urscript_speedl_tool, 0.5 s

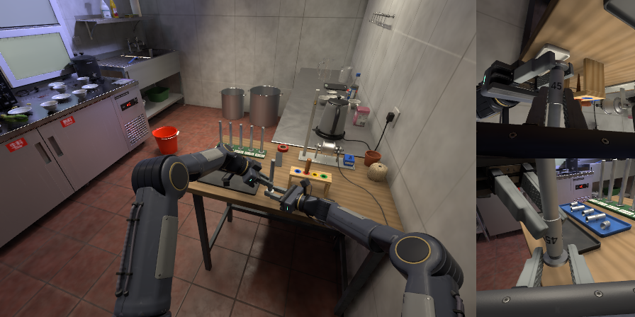R 128 611 630, -77 18 62, 63 0 78, 31. L 119 565 630, 78 62 8, -11 0 99, 19. Camera 685, 0 58 81, 100 0 0

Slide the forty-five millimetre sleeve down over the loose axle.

speedl(in_tool([0.000, 0.000, 0.000, 0.00, 0.00, 0.00]), a=5) # right
rq_move(255) # right
speedl(in_tool([0.009, 0.000, 0.008, 0.01, 0.01, 0.00]), a=5) # left
rq_move(176) # left
